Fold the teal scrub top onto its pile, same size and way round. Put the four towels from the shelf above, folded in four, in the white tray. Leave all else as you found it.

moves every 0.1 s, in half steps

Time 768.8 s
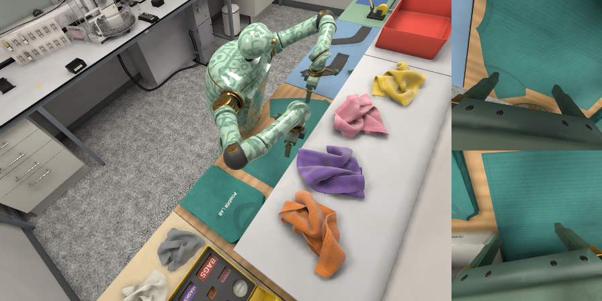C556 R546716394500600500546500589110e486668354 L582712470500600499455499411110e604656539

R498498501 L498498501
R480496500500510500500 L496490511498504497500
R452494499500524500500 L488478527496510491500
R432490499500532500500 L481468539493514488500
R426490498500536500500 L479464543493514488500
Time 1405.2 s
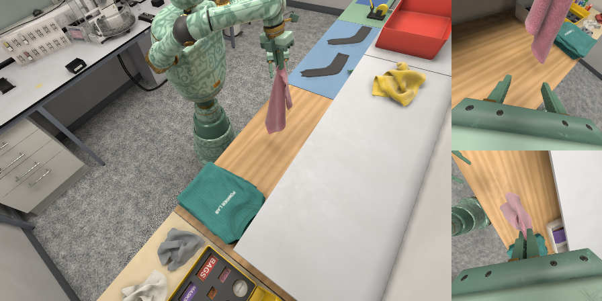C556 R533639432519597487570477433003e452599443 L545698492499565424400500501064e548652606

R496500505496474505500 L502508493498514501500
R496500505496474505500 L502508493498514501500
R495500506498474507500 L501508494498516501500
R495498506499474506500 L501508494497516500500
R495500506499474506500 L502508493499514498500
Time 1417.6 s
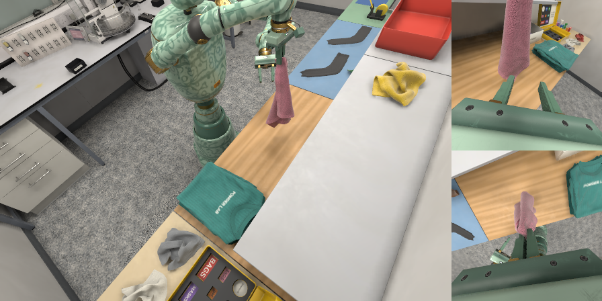C556 R534640441505600496430501428003e463604453 L527694481498548413400500503050e547669599

R501500502503538498500 L489496486500494500500
R503498500502540499500 L488498484498494501500
R501498502502540499500 L489498486498494501500e502510479
R501498502502538499500 L489496486499494498500
R501498502502538499500 L489494486499494498500
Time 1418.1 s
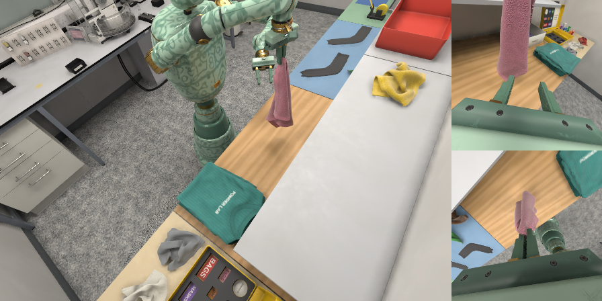C556 R535640441505600496411503454003e464605454 L525693478502548412400500498050e548672593

R501500502502540499500 L488496484500494500500
R501500502500540497500 L489496486500494500500
R501498502500538497500 L489498486
R501498502503538498500 L486498485500496500500
R501498502503540498500 L488496487498494501500
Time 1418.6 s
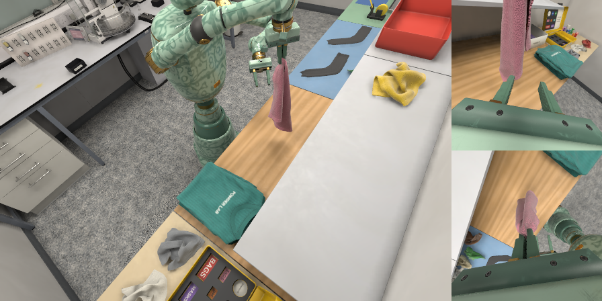C556 R536640441506600496400505492003e464606455 L522693473506548412400500493050e548675587

R501500502502540499500 L489496486498494501500
R501498502502538499500 L489498486499494498500
R501498502502538499500 L488498487499494498500
R501498502502540499500 L486496485500494500500
R501498502502538499500 L489496486500496500500
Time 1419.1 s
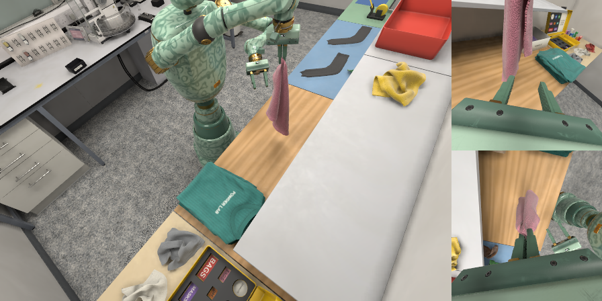C556 R536640441505600496403506524003e466607456 L519692470511547412401500488050e547679580

R500500500502522499500 L494498492
R500500500502508499500
hold
hold
hold
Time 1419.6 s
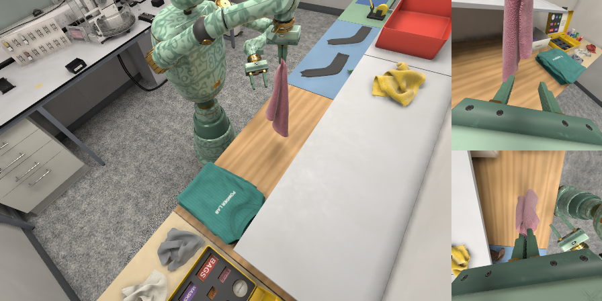C556 R537640441506600496408507537003e466608456 L518692468512547413401500487050e547680578

hold
L497500500
hold
hold
hold
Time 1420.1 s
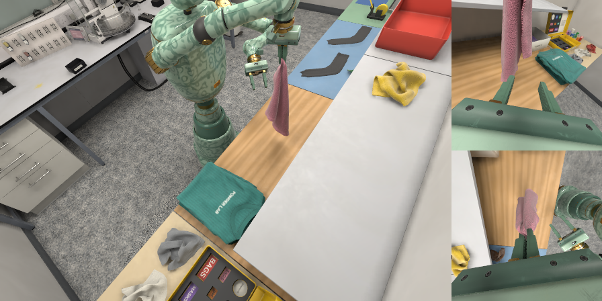C556 R537640441506600496407507537003e466608456 L518692468512547413401500487050e546680578

hold
hold
hold
hold
hold
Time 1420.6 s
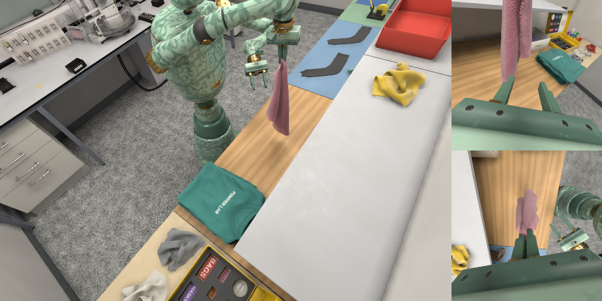C556 R537640441506600496407507537003e466608456 L518692468512547413401500487050e546680578

hold
hold
hold
hold
hold
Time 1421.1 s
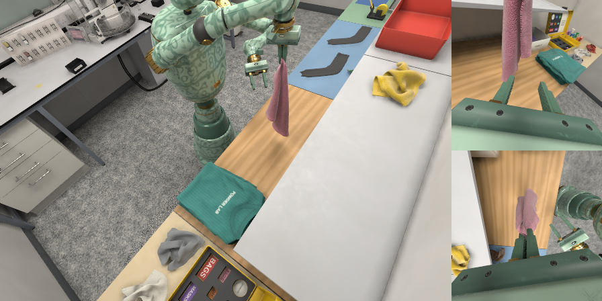C556 R537640441506600496407507537003e466608456 L518692468512547413401500487050e546680578

hold
hold
hold
hold
hold
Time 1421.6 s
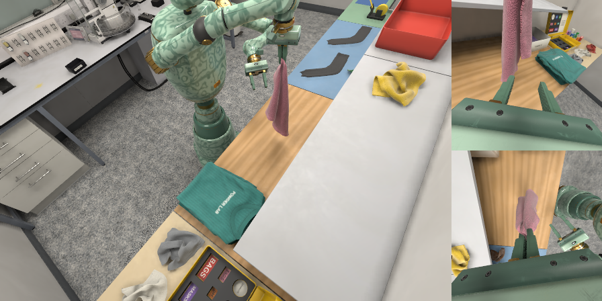C556 R537640441506600496407507537003e466608456 L518692468512547413401500487050e546680578

hold
hold
hold
hold
hold
